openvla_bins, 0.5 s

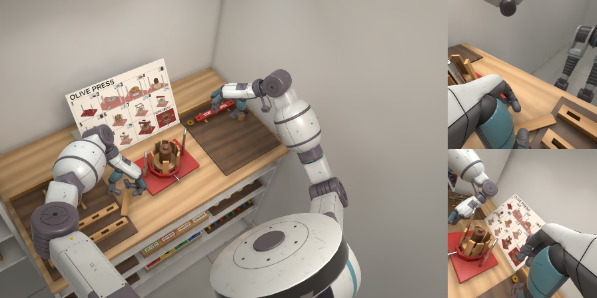R 4 -147 1560, -31 51 80, -90 -42 -8, 45, tips 22 25 153, 34 90 155, 9 91 154. L -368 174 1543, -20 87 45, -96 -8 -26, 21, tips 24 -29 133, 25 -88 135, 9 -54 92. Base. Camera 1430, 15 -58 -80

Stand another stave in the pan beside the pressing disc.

128 128 128 128 128 128 97 128 128 128 128 128 128 128 128 128 126 135 139 129 126 130 46 128 128 128 128 128 128 128 128 128 128 128 128
